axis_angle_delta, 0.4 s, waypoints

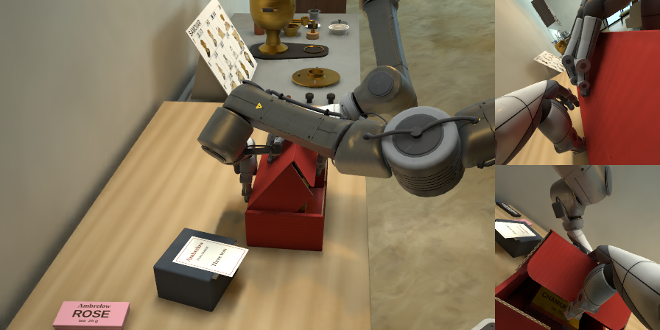R 641 14 913, 31 -1 -95, 95 -1 31, 81, tips 11 6 136, 25 102 136, 6 103 135, -11 102 131. L 740 13 858, -7 -15 -99, -13 98 -14, 68, tips 12 -12 134, 24 -95 136, 6 -97 135, -11 -99 131. Base. Camera 562 984 1493, 16 -84 -51, -99 -16 -4

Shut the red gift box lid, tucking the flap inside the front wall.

right position: 0.3 0.1 -0.8; rotation: 0.11 0.99 -0.01 4.4; gripper: 4.1; thumb: -0.3 2.3 -0.2; index: 0.0 -2.5 0.0; middle: 0.0 -1.4 0.0; ring: 0.0 -1.0 0.0
left position: 0.0 0.1 -0.1; rotation: -0.47 0.26 0.84 0.1; gripper: 7.6; thumb: -0.1 0.8 0.0; index: 0.0 -0.3 0.0; middle: 0.0 -0.1 0.0; ring: 0.0 0.0 0.0
base: 0.0 0.0 0.0
